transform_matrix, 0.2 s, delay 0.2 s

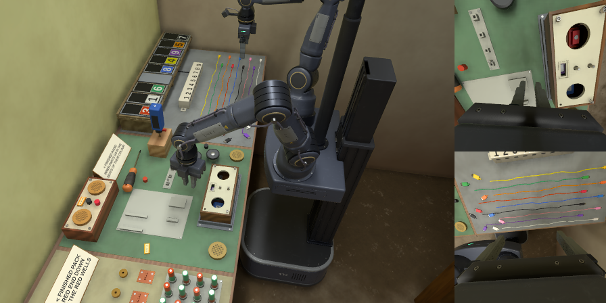R 323 -306 1092, 0 0 -100, 0 -100 0, 110. L 420 324 917, -1 0 -100, -97 24 1, 20. Base. Camera 177 1069 1890, 10 -68 -72, -99 -17 2
right matrix: 1.000 0.000 -0.001 0.323 0.000 -1.000 0.000 -0.306 -0.001 0.000 -1.000 1.092; gripper: 0.110
left matrix: -0.243 -0.970 -0.007 0.420 -0.970 0.243 0.000 0.324 0.002 0.007 -1.000 0.917; gripper: 0.020
base: 0.000 0.000 0.000

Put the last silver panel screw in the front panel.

right matrix: 1.000 0.000 -0.003 0.323 0.000 -1.000 0.001 -0.306 -0.003 -0.001 -1.000 1.092
left matrix: -0.243 -0.970 0.000 0.503 -0.970 0.243 -0.002 0.280 0.002 0.000 -1.000 0.890
